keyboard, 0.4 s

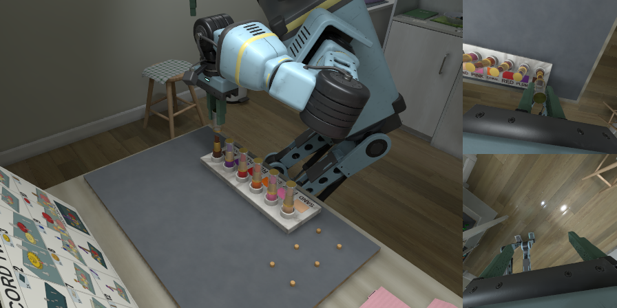R -145 369 1461, 0 100 0, -6 0 100, 110. L -34 454 778, 0 100 0, -62 0 78, 23. Base. Camera 614, 0 59 81, 100 0 0

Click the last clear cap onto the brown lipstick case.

L> a2 f39 x23
